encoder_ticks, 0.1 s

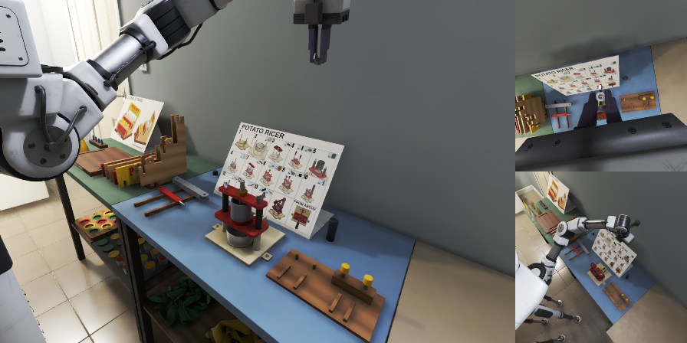R joints -5 123 73 71 -99 -108 -58, 713 -318 497, 33 -2 -94, -21 -98 -5, 15. Torso joints 638. Base. Camera 66 -458 456, 85 37 -38, 42 -91 6
1989,3446,2873,2857,927,822,1390,15,638,0,0,2048

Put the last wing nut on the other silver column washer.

1928,3444,2813,2899,881,802,1477,0,638,0,0,2048
